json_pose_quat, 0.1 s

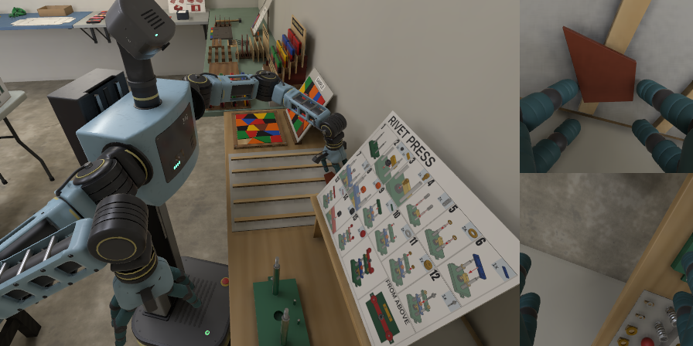R 250 -403 229, -1 0 -100, 73 68 0, 112, tips 19 -66 131, 19 66 131, -19 66 131, -19 -66 131. L 559 324 30, 18 16 -97, -65 76 0, 44, tips 19 31 131, 19 -30 131, -19 -30 131, -19 30 131. Base. Camera 486 -607 747, -18 75 -63, 97 23 0
{"right": {"position": [0.250, -0.403, 0.229], "rotation": [0.002, -0.397, -0.918, 0.001], "gripper": 0.112, "thumb": [0.019, -0.066, 0.131], "index": [0.019, 0.066, 0.131], "middle": [-0.019, 0.066, 0.131], "ring": [-0.019, -0.066, 0.131]}, "left": {"position": [0.559, 0.324, 0.030], "rotation": [0.112, -0.345, 0.931, 0.043], "gripper": 0.044, "thumb": [0.019, 0.031, 0.131], "index": [0.019, -0.030, 0.131], "middle": [-0.019, -0.030, 0.131], "ring": [-0.019, 0.030, 0.131]}, "base": [0.000, 0.000, 0.000]}

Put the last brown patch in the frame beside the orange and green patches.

{"left": {"position": [0.558, 0.322, 0.029], "gripper": 0.021, "thumb": [0.019, 0.019, 0.131], "index": [0.019, -0.018, 0.131], "middle": [-0.019, -0.018, 0.131], "ring": [-0.019, 0.018, 0.131]}}
